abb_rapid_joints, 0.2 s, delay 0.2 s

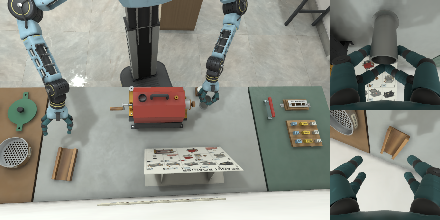R joints 41 79 -71 89 40 -42 -53, 502 -563 1022, 48 -36 -80, 10 93 -36, 79, tips 18 -48 131, 19 47 131, -19 47 131, -19 -47 131. L joints 27 42 -58 90 26 -44 -54, 537 195 930, 55 -15 -82, 26 96 0, 38, tips 19 26 131, 19 -29 132, -19 -6 125, -19 6 125. Torso joints 912. Base. Camera 881 -247 2026, -31 17 -93, 30 95 8
T_ROB_R: MoveAbsJ [41.2,79.3,-70.5,88.7,40.0,-42.0,-52.8], vmax, fine, tool0;
T_ROB_R: g_MoveTo 78.6;
T_ROB_R: Set_thumb [18.5,-47.5,131.1];
T_ROB_R: Set_index [18.6,47.3,130.8];
T_ROB_R: Set_middle [-18.6,47.1,131.4];
T_ROB_R: Set_ring [-18.6,-47.4,131.1];
T_ROB_L: MoveAbsJ [26.9,42.2,-57.9,90.2,26.1,-44.4,-53.6], vmax, fine, tool0;
T_ROB_L: g_MoveTo 38.4;
T_ROB_L: Set_thumb [19.0,25.7,130.5];
T_ROB_L: Set_index [18.6,-28.9,131.6];
T_ROB_L: Set_middle [-18.6,-5.7,124.9];
T_ROB_L: Set_ring [-18.6,5.5,125.1];
Set_torso [912.4];
Set_base [0.0,0.0,0.0];

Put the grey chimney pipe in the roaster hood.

T_ROB_R: MoveAbsJ [41.1,79.3,-70.5,88.8,40.0,-42.0,-52.8], vmax, fine, tool0;
T_ROB_R: g_MoveTo 78.4;
T_ROB_R: Set_thumb [18.5,-47.1,130.5];
T_ROB_R: Set_index [18.6,47.8,130.9];
T_ROB_R: Set_middle [-18.6,47.9,130.9];
T_ROB_R: Set_ring [-18.6,-47.7,130.9];
T_ROB_L: MoveAbsJ [27.0,50.0,-56.4,108.5,29.1,-53.5,-52.5], vmax, fine, tool0;
T_ROB_L: g_MoveTo 23.5;
T_ROB_L: Set_thumb [18.8,1.3,122.2];
T_ROB_L: Set_index [18.6,9.0,115.6];
T_ROB_L: Set_middle [-18.6,5.1,119.3];
T_ROB_L: Set_ring [-18.6,-5.2,119.4];
Set_base [0.0,-0.1,0.0];
